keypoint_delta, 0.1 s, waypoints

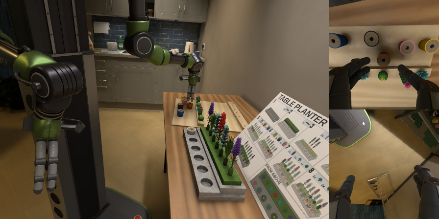R -281 334 345, -9 93 -35, 62 -22 -76, 126, tips 0 -75 146, 12 74 147, -12 74 147. L 188 367 1067, 0 100 0, 22 1 98, 60, tips 0 39 145, 12 -38 146, -12 -39 146. Base. Camera 453, 3 40 92, 100 -6 0

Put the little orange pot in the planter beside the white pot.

R499500499501501501500500500i500500500m500500500 L501500500501500506499501497t500500500i500500500m500500500 B500500500
